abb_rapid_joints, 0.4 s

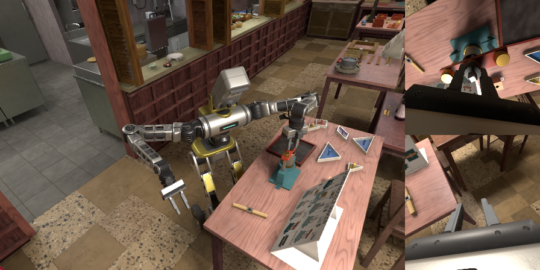R joints 71 113 -77 131 -101 33 17, 393 -403 114, 76 13 -64, 17 -99 0, 38. L joints 116 51 -87 109 -67 106 -124, 379 204 223, 1 0 -100, 10 99 0, 31. Torso joints 300. Base. Camera 1043 -550 1009, -74 31 -60, 42 90 -6
T_ROB_R: MoveAbsJ [70.6,112.7,-76.8,131.3,-101.2,32.5,17.4], vmax, fine, tool0;
T_ROB_R: g_MoveTo 37.9;
T_ROB_L: MoveAbsJ [116.1,50.7,-86.9,109.0,-66.5,105.6,-123.9], vmax, fine, tool0;
T_ROB_L: g_MoveTo 31.0;
Set_torso [299.6];
Set_base [0.0,0.0,0.0];

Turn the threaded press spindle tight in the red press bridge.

T_ROB_L: MoveAbsJ [116.0,50.6,-86.8,109.0,-66.6,105.6,-123.9], vmax, fine, tool0;
T_ROB_L: g_MoveTo 43.0;
